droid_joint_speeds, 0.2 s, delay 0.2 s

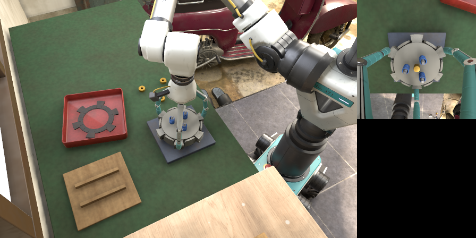R joints 11 124 12 123 -60 75 -6, 439 -296 63, 0 0 -100, -76 -65 0, 150, tips 0 -81 200, 71 41 200, -70 41 200. Torso joints 135. Camera 817 47 787, -43 -40 -81, -70 72 2

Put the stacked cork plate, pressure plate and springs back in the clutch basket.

[0.00, 0.00, 0.00, 0.00, 0.00, 0.00, 0.00, 0.07, 0.000, -0.086, -0.009, 0.099, 0.055, -0.012, -0.101, 0.057, -0.012, 0.000]
